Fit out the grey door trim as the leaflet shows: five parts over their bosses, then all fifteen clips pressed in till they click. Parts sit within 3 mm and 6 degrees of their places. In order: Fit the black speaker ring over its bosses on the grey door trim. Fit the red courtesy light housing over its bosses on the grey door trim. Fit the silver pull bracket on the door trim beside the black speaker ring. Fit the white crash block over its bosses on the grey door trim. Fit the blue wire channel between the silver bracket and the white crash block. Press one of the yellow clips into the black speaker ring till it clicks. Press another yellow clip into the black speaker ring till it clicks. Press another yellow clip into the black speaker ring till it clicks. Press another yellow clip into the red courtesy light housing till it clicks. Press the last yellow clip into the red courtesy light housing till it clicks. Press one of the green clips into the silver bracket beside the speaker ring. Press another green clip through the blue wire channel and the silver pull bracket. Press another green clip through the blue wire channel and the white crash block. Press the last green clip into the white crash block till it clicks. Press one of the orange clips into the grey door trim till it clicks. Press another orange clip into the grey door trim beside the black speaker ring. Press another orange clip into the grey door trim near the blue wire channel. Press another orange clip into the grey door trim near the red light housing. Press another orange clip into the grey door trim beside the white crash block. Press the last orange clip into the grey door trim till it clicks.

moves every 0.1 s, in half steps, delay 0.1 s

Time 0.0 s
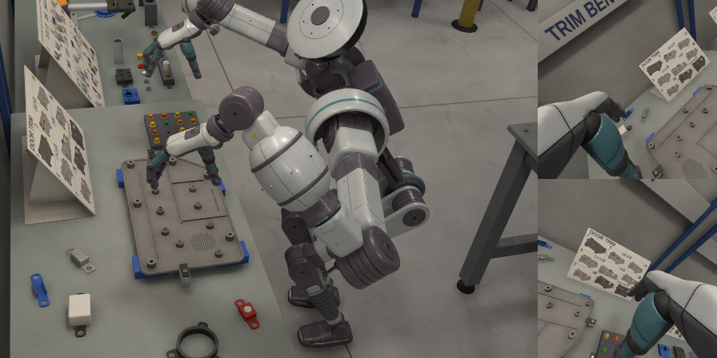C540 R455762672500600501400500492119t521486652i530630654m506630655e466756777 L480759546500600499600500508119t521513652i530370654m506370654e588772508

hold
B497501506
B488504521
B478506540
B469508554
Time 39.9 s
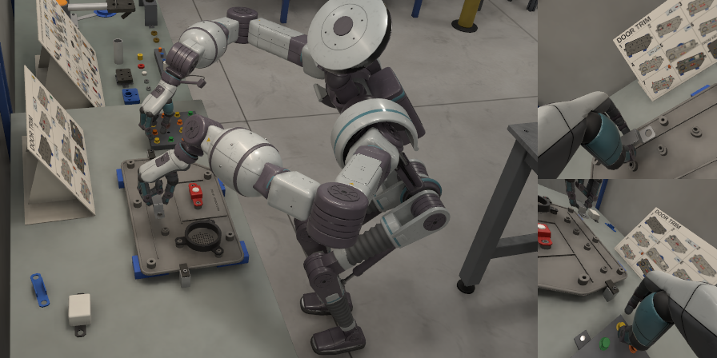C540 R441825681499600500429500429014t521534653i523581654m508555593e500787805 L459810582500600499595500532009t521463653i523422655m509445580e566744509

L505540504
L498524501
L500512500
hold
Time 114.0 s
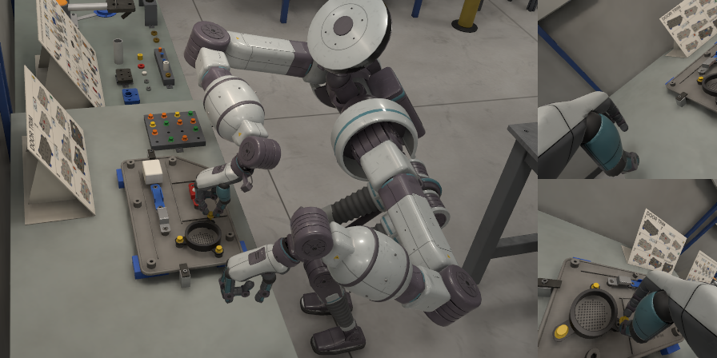C540 R493817584500600500403500526001t521543654i524574655m509555579e479745682 L520794490499600500599501514029t522476653i522407655m509446592e642798507

R500514500
R500514500
R500518500e500502497
R500518500
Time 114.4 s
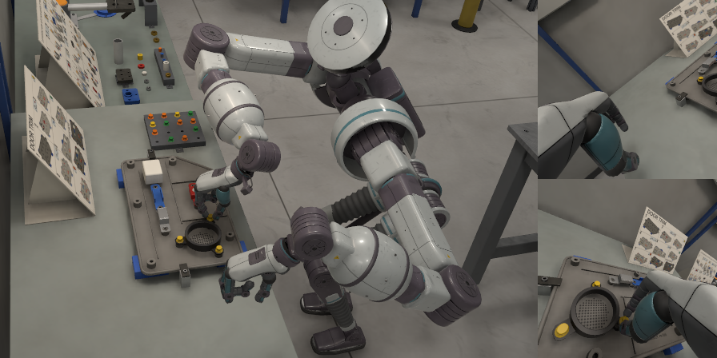C540 R493820584500600500403500526001t521543654i524574655m509555579e478747681 L520794490499600500599501514029t522476653i522407655m509446592e642798507

R500516500
hold
hold
hold
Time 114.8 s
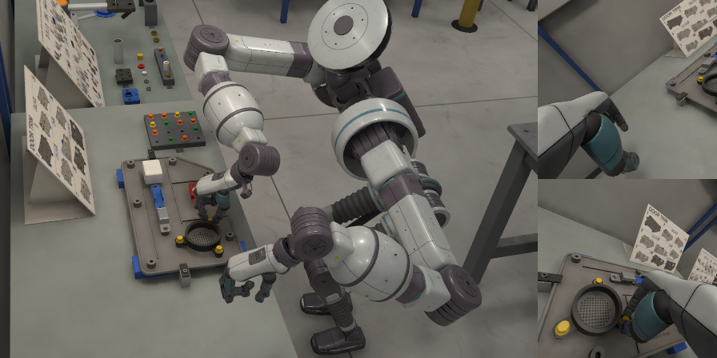C540 R493822584500600500403500526001t521543654i524573655m509555579e478747681 L520794490499600500599501514029t522476653i522407655m509446592e642797507

R500506500t501510497i502489496
R500510500t502517494i503482493m500500501
R500520500t502524491i504476490
R500530500
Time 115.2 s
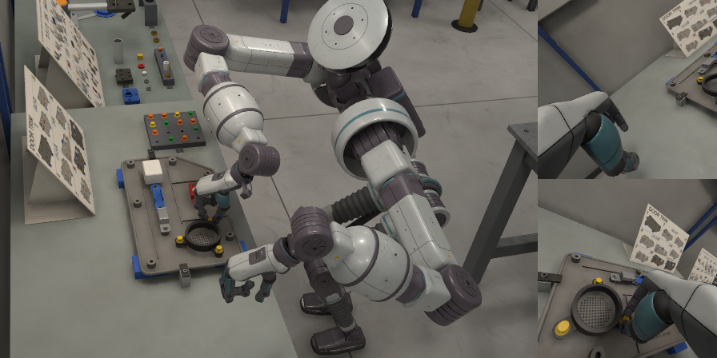C540 R493823584500600500404500526000t521544653i524572655m509555579e478747681 L520794490499600500599501514029t522476653i522407655m509446592e642797507

R500528500t503523492m500500499
Rt503524491
R503512500
R503498500500500497500
